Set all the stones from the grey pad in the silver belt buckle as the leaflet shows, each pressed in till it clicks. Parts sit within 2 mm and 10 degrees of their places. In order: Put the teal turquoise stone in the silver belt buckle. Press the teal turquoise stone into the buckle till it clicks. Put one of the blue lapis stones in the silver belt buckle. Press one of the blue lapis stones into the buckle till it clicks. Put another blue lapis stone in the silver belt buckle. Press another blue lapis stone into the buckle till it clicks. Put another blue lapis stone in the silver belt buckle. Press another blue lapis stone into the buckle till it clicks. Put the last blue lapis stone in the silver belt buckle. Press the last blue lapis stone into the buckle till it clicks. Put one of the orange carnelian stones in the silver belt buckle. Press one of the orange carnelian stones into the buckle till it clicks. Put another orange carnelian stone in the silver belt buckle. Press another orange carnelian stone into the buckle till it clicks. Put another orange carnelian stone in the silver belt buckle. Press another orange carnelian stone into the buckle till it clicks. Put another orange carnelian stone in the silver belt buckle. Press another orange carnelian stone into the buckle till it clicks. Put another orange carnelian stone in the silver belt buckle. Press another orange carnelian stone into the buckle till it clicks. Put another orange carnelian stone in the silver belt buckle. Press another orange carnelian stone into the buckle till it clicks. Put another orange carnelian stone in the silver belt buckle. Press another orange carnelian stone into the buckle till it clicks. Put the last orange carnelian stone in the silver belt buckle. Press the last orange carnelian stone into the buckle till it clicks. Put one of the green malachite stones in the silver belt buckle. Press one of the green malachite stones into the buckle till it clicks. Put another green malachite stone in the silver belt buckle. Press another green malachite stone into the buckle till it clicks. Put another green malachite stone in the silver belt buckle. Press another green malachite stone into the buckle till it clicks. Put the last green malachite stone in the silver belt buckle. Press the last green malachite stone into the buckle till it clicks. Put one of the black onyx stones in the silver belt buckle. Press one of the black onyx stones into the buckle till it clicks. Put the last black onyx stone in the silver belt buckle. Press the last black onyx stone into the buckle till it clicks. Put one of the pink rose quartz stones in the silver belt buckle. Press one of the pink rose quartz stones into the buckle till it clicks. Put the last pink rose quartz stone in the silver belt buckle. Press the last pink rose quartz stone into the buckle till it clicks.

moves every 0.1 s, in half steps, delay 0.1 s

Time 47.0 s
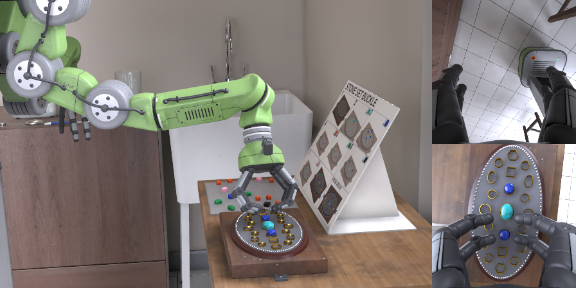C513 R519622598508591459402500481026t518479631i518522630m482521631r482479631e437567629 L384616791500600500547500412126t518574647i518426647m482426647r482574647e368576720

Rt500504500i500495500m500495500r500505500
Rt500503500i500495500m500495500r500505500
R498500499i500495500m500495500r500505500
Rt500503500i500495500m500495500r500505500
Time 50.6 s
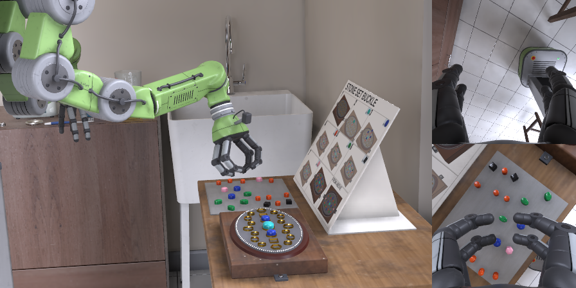C513 R510625681529590469428499431026t518479630i518521631m482521631r482479631e434569649 L384616792500600500547500412126t518574647i518426647m482426647r482574647e368576719

R499534517503488500500
R500520503503492500500
hold
hold
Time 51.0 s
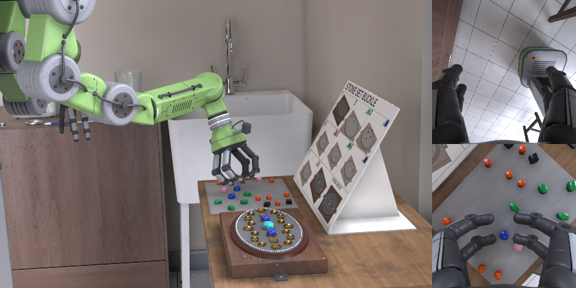C513 R510631685531591471433499425026t518479630i518521631m482521631r482479631e434570649 L384616792500600500547500412126t518574647i518426647m482426647r482574647e368576719

hold
R500508497
R501518498
R501522498
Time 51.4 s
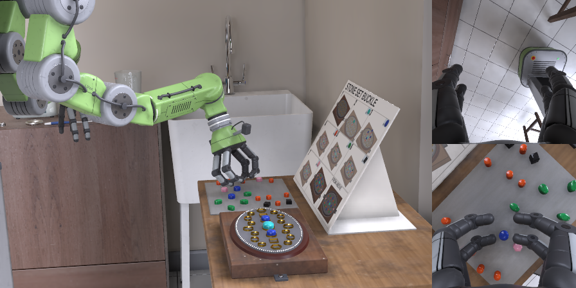C513 R510632685531591472433500425026t518479630i518521631m482521631r482479631e434571649 L384616792500600500547500412126t518574647i518426647m482426647r482574647e368576719

R500518497
R500510497
hold
Rr500499500
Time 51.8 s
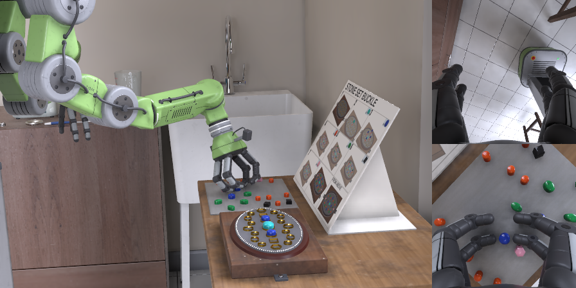C513 R510635685531591472433500425026t518479630i518521631m482521630r482480630e435572650 L384616792500600500547500412126t518574647i518426647m482426647r482574647e368576719

hold
Rt500504500i500497500m500497500r500502500
R497502497t500505500i500495499m500495500r500504500
Ri500495499r500504500
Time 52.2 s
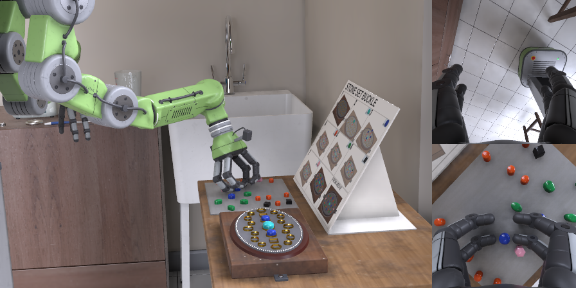C513 R510635685531591472433500425020t518482630i518519631m482519630r482481630e435572650 L384616792500600500547500412126t518574647i518426647m482426647r482574647e368576720

Rt500503500i500495500m500496500r500504500
Rt500503500m500497500r500504500
Rt500499500i500499500m500499500r500501500
Rt500503497i500493495m500492496r500507496
Rt500507495i500487492m500486493r500513493
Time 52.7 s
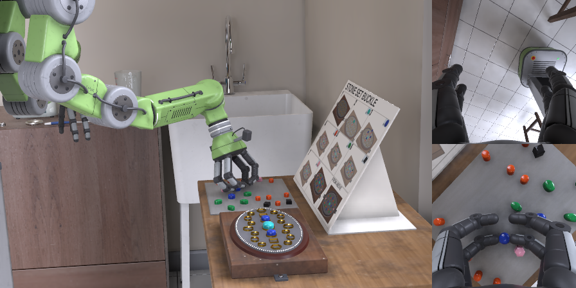C513 R510635685531591472433500425013t518485630i518514630m482516630r482484630e434572649 L384616792500600500547500412126t518574647i518426647m482426647r482574647e368576719

Rt500508495i500487492m500485492r500514492
Rt500504498i500494497m500488494r500513494
R500498497t500495505i500509507m500500502r500501502
R500490497
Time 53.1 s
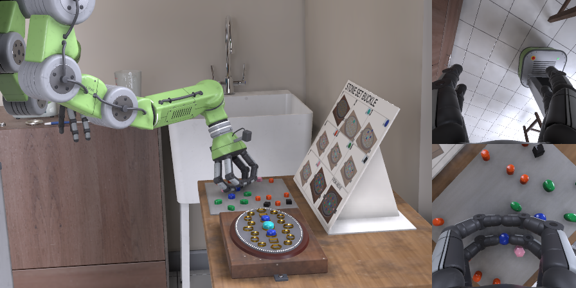C513 R510635685531591472433500425000t518491626i518504624m482514629r482485629e434572649 L384616792500600500547500412126t518574647i518426647m482426647r482574647e368576719

R501480496t500496503i500508505r500501502
R502464488m500498500r500502500
R505448475r500503500
R509442451i500501500r500503499
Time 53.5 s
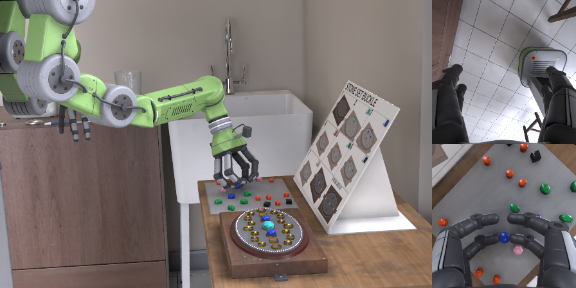C513 R510630683531591472433500425010t518486630i518513631m482515632r482485632e434570648 L384616792500600500547500412126t518574647i518426647m482426647r482574647e368576719

R516446426m500497499
R520460408r500503498
R522474400m500496498
R524488398r500504498
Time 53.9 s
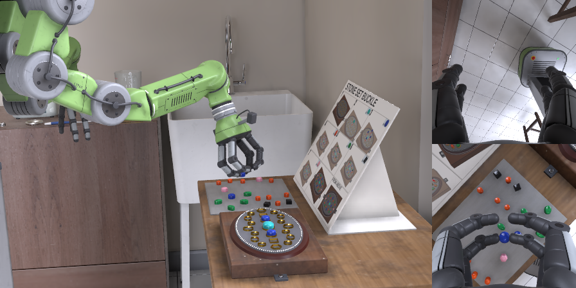C513 R514620668531591473434500425011t518486630i518514631m482515632r482485632e430568641 L384616791500600500547500412126t518574647i518426647m482426647r482574647e368576719

R524496398
R524498398m500496498r500504498
R522498397
R522500397r500504497
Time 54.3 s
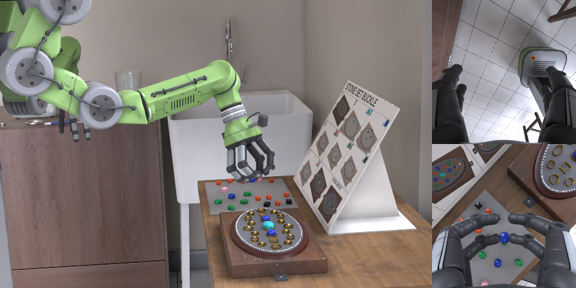C513 R519619647531591473434500425011t518486630i518514631m482515631r482485631e428569635 L384616791500600500547500412126t518574647i518426647m482426647r482574647e368576720

R522500397m500495497
R522498397
R522498397r500504498
R522498400r500505498
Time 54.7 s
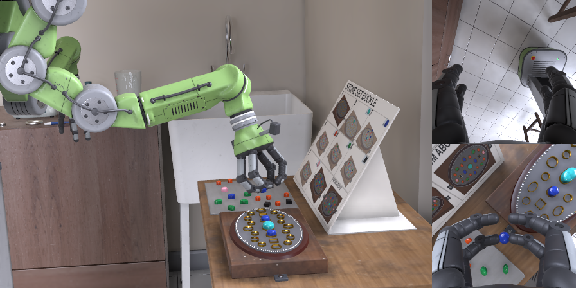C513 R524619626531591472434500425011t518486630i518514631m482515631r482485631e429569632 L384616791500600500547500412126t518574647i518426647m482426647r482574647e368576720

R522498400m500495498
R521498398
R521500398
R520500408m500494497
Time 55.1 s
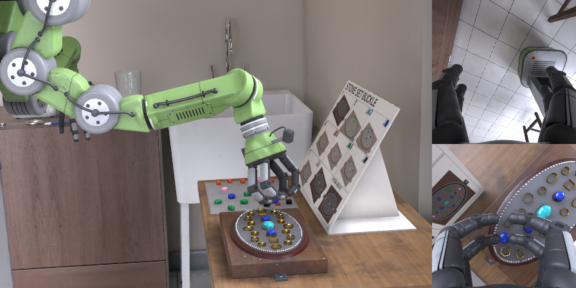C513 R529619605531591472433500425011t518486630i518514631m482515631r482485631e433569629 L384616791500600500547500412126t518574647i518426647m482426647r482574647e368576720

R517504421r500506498
R513510443
R506514464
R500510484
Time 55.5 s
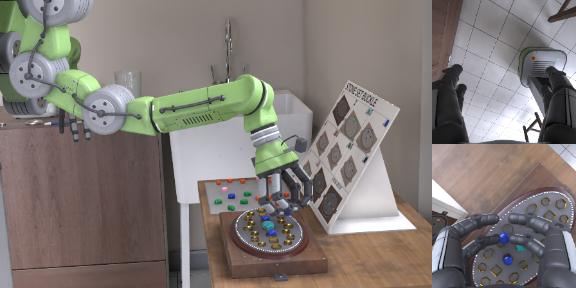C513 R532621590531591472433500425011t518486630i518514631m482515631r482485631e438569625 L384616791500600500547500412126t518574647i518426647m482426647r482574647e368576720

hold
Rr500506497
Rm500493497
hold
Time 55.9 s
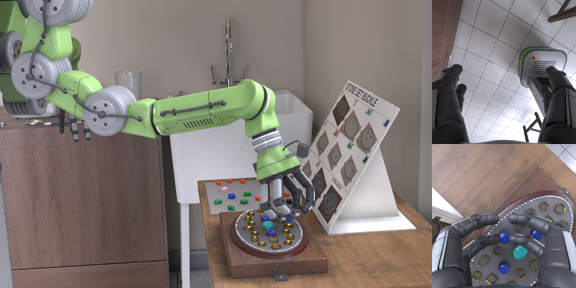C513 R532622589531591472433500425011t518486630i518514631m482515631r482485631e438570625 L384616791500600500547500412126t518574647i518426647m482426647r482574647e368576719

hold
Rr500507497
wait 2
R499508502
R499516502
R497518500m500493497
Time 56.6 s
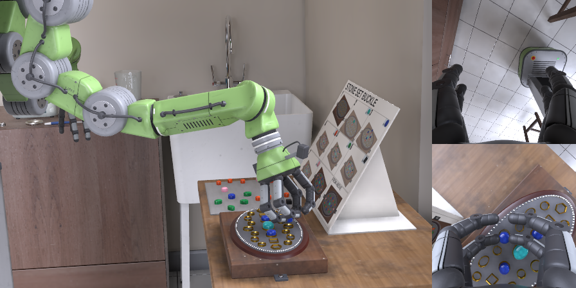C513 R532624590531591472433500425011t518486630i518514631m482514631r482486631e438570625 L384616791500600500547500412126t518574647i518426647m482426647r482574647e368576719

R498514499
hold
Rr500507497
hold
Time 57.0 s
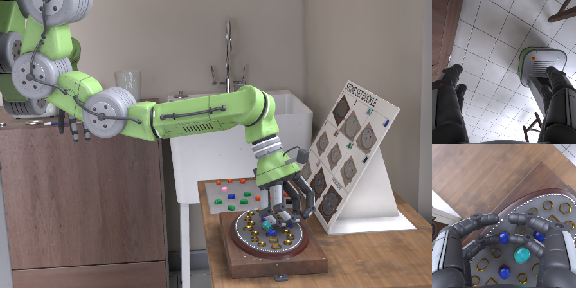C513 R532625589531591472433500425011t518486630i518514631m482514631r482486630e438571625 L384616791500600500547500412126t518574647i518426647m482426647r482574647e368576719

Rm500492497
Rt500497500i500503500m500496497r500504497
Rt500493500i500508500m500501498r500498498
Rt500493500m500503498r500497498
Rm500504499r500496499
Rm500504500r500496500
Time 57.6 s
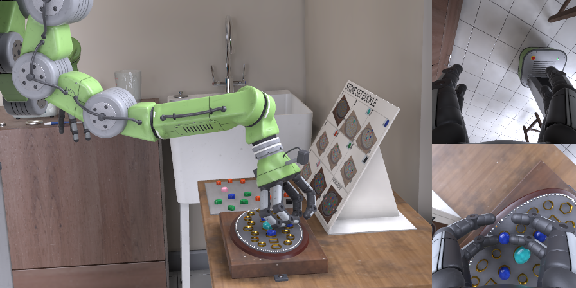C513 R532626589531591472433500425025t518479631i518520631m482516628r482484629e438571625 L384616791500600500547500412126t518574647i518426647m482426647r482574647e368576720

Rm500504501r500496502
Rm500503502r500497502
hold
hold
R498492499m500501501
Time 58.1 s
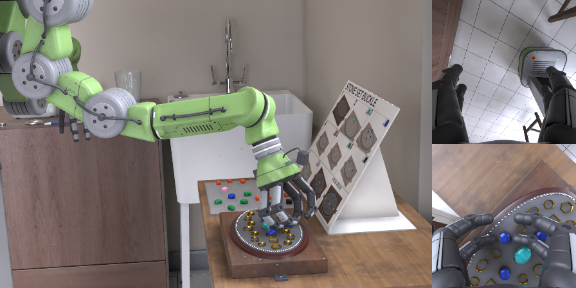C513 R532626590531591472433500425027t518478630i518522631m482521630r482479630e438571625 L384616791500600500547500412126t518574647i518426647m482426647r482574647e368576720

R498484499
R497478500
R497480500
hold
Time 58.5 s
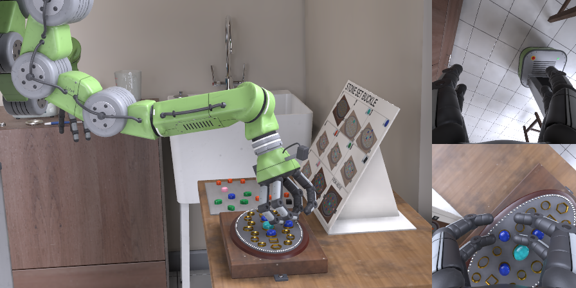C513 R532623590531591472433500425027t518478630i518522631m482521631r482479630e438570625 L384616791500600500547500412126t518574647i518426647m482426647r482574647e368576720

hold
R498498499
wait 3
Rt500505500i500495500m500495500r500505500
hold
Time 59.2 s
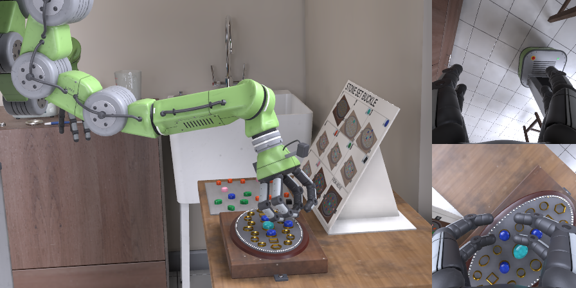C513 R532622589531591472433500425025t518479630i518521631m482520631r482480631e438570625 L384616791500600500547500412126t518574647i518426647m482426647r482574647e368576719

R498500499t500505500i500495500m500495500r500505500
Rt500503500i500495500m500495500r500505500
Rt500502500i500495500m500495500r500505500
Rt500503500i500495500m500495500r500505500
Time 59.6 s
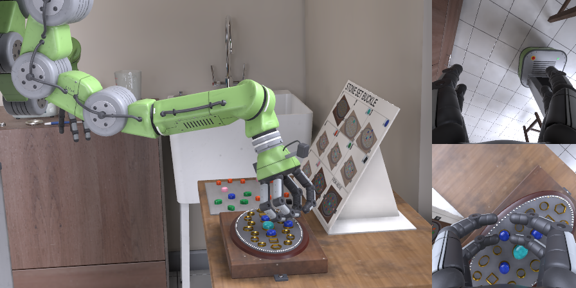C513 R532622589531591472433500425013t518485631i518514631m482514631r482486631e438570625 L384616791500600500547500412126t518574647i518426647m482426647r482574647e368576719

Rt500503500i500495500m500495500r500505500
Rt500504500i500495500m500495500r500505500
Rt500504500i500495500m500495500r500505500
Rt500504500i500495500m500495500r500505500
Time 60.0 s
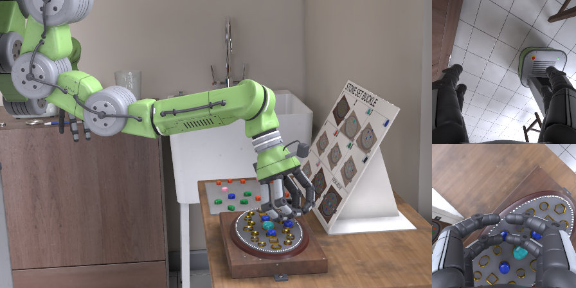C513 R532622589531591472433500425003t518489631i518508631m482508631r482492631e438570625 L384616791500600500547500412126t518574647i518426647m482426647r482574647e368576719

Rt500504500i500496500m500496500r500504500
Rt500504500i500497500
Rt500505500
Rt500504497i500492495m500491494r500509495
Rt500502498i500495497m500494497r500506497
R498500499i500495497
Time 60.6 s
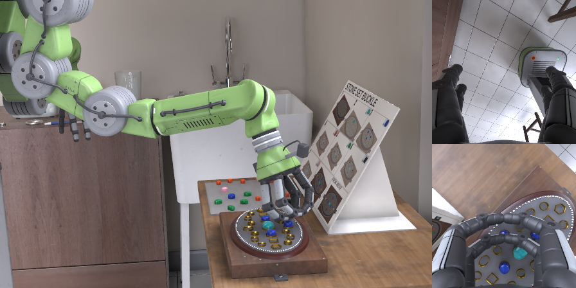C513 R532622589531591472433500425000t518493631i518505631m482506631r482494631e438570625 L384616791500600500547500412126t518574647i518426647m482426647r482574647e368576719

hold
R497500500i500496498m500495497r500504497
R497500500t500502499
Rt500501499m500496497
R498504499
R501514498i500497498r500504498
